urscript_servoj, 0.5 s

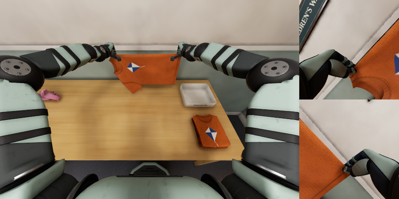R joints 122 21 44 68 22 16 -37, 767 -186 405, 56 1 -83, 83 1 56, 0, tips 11 32 105, 14 44 105, 3 42 105, -10 38 102. L joints 126 22 33 70 16 13 -33, 765 229 403, 56 0 -83, -83 0 -56, 0, tips 13 -29 105, 18 -41 105, 4 -42 106, -11 -39 103. Torso joints 808. Base. Head 0 52. Camera 132 0 734, 61 0 -79, 0 -100 0
servoj([2.1372, 0.3698, 0.7603, 1.1915, 0.3814, 0.2733, -0.6503]) # right
rq_move(255) # right
set_thumb([0.011, 0.032, 0.105]) # right
set_index([0.014, 0.044, 0.105]) # right
set_middle([0.003, 0.042, 0.105]) # right
set_ring([-0.010, 0.038, 0.102]) # right
servoj([2.2010, 0.3912, 0.5825, 1.2146, 0.2803, 0.2191, -0.5771]) # left
rq_move(255) # left
set_thumb([0.013, -0.029, 0.105]) # left
set_index([0.018, -0.041, 0.105]) # left
set_middle([0.004, -0.042, 0.106]) # left
set_ring([-0.011, -0.039, 0.103]) # left
set_torso([0.808])
set_base([0.000, 0.000, 0.0000])
set_head([0.0004, 0.9083])

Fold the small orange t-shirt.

servoj([2.1425, 0.3657, 0.7625, 1.1805, 0.3796, 0.2703, -0.6532]) # right
set_thumb([0.015, 0.055, 0.095]) # right
set_index([0.016, 0.030, 0.099]) # right
set_middle([0.004, 0.036, 0.102]) # right
servoj([2.2044, 0.3909, 0.5892, 1.2044, 0.2781, 0.2245, -0.5816]) # left
set_thumb([0.015, -0.053, 0.094]) # left
set_index([0.016, -0.027, 0.099]) # left
set_middle([0.004, -0.036, 0.102]) # left
set_ring([-0.010, -0.039, 0.102]) # left
set_base([0.000, 0.000, 0.0002])
